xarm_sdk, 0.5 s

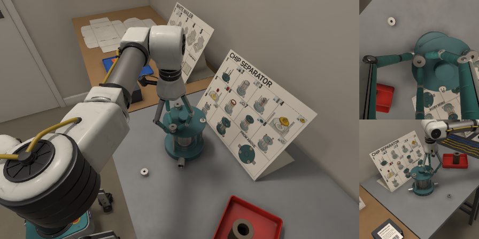R 596 -205 170, 0 0 -100, 93 37 0, 31, tips 0 -22 198, 20 9 199, -17 13 199. Base. Camera 421 -658 705, 28 64 -72, 91 -41 -1
arm.set_servo_cartesian([595.6, -204.8, 170.0, -180.0, -0.2, 111.9])
arm.set_gripper_position(152)
arm.move_thumb(0.0, -21.8, 198.2)
arm.move_index(20.1, 9.4, 198.5)
arm.move_middle(-17.5, 13.5, 199.0)
base.move(0.0, 0.0, 0.0)

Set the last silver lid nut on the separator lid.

arm.set_servo_cartesian([574.5, -208.3, 212.4, -180.0, -0.3, 124.6])
arm.set_gripper_position(178)
arm.move_thumb(0.0, -24.9, 199.4)
arm.move_index(21.4, 12.3, 199.3)
arm.move_middle(-21.7, 12.5, 199.0)
base.move(-0.1, 0.1, 0.0)
